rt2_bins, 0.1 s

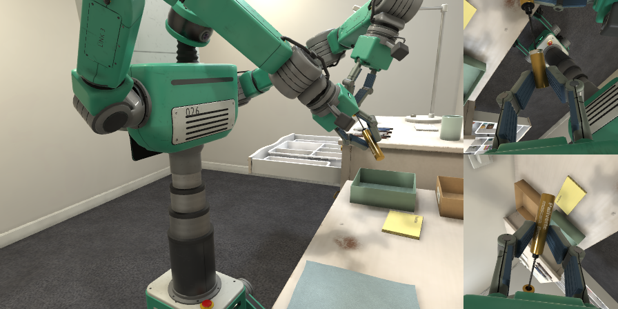R 576 -57 250, 52 57 -64, -76 -4 -64, 17. L 521 13 324, -33 -16 -93, -48 -82 32, 17. Base. Camera 700 -732 387, -55 80 -24, 83 56 -4

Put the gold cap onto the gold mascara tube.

0 128 128 128 128 128 128 255 132 124 124 128 128 128 255 128 128 128
